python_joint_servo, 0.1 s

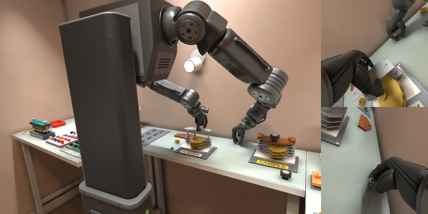R joints 31 43 -57 62 97 -37 -64, 509 -281 13, 0 0 -100, 61 79 0, 8, tips 13 29 104, 20 49 106, 5 49 105, -8 35 49, -18 35 44. L joints 61 -2 -112 88 22 -77 102, 404 -125 99, 0 2 -100, -99 15 0, 23, tips 14 -15 90, 13 -63 92, 5 -37 56, -8 -35 49, -18 -34 45. Torso joints 882. Base. Camera -497 -403 425, 85 48 -20, 47 -88 -8
right.servo_j([0.547, 0.748, -0.997, 1.075, 1.694, -0.638, -1.116])
right.gripper.move(0.008)
right.move_thumb(0.013, 0.029, 0.104)
right.move_index(0.020, 0.049, 0.106)
right.move_middle(0.005, 0.049, 0.105)
right.move_ring(-0.008, 0.035, 0.049)
right.move_little(-0.018, 0.035, 0.044)
left.servo_j([1.066, -0.038, -1.949, 1.532, 0.381, -1.342, 1.787])
left.gripper.move(0.023)
left.move_thumb(0.014, -0.015, 0.090)
left.move_index(0.013, -0.063, 0.092)
left.move_middle(0.005, -0.037, 0.056)
left.move_ring(-0.008, -0.035, 0.049)
left.move_little(-0.018, -0.034, 0.045)
torso.move(0.882)
base.move(0.000, 0.000, 0.000)

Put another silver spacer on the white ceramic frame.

right.servo_j([0.547, 0.747, -0.996, 1.071, 1.695, -0.639, -1.118])
right.gripper.move(0.000)
right.move_thumb(0.014, 0.036, 0.102)
right.move_index(0.019, 0.046, 0.105)
right.move_middle(0.005, 0.046, 0.104)
right.move_ring(-0.008, 0.035, 0.048)
left.servo_j([1.027, -0.039, -1.929, 1.501, 0.353, -1.341, 1.756])
left.gripper.move(0.008)
left.move_thumb(0.014, -0.018, 0.090)
left.move_index(0.014, -0.059, 0.091)
left.move_middle(0.005, -0.037, 0.055)
